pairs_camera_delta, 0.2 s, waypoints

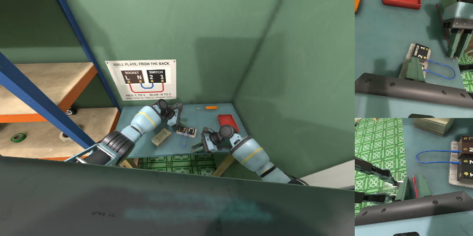R 97 175 675, -73 50 47, -9 -75 65, 22. L 51 50 747, 71 54 45, -16 75 -65, 0. Base. Head 5 49. Camera 1440, 0 -66 -75

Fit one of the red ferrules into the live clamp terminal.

R: position x=+0 y=+1 z=+2 rotation rx=-0.1 ry=+0.3 rz=+0.2 | L: position x=-1 y=+7 z=+4 rotation rx=-0.4 ry=-0.7 rz=+0.4 grip=+1 | base forward=+0 left=+0 turn_left=+0.0
